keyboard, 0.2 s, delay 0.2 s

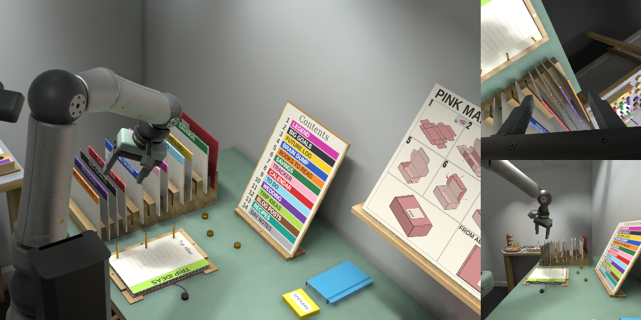R -210 1032 1506, -43 88 18, -89 -39 -23, 73. Camera 1282, 3 54 84, 100 -6 0

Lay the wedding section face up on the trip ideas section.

> a28 f2 w31 k2 q8 l10
